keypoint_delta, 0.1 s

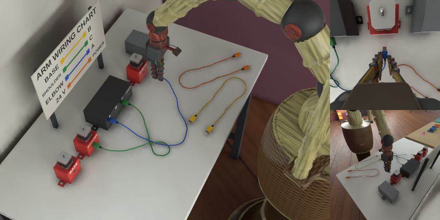R -43 1449 1271, 0 100 0, 45 0 89, 15. Base. Camera 2338, -1 80 60, 100 1 0

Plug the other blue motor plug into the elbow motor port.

R484509510506500514491500487 B500500500
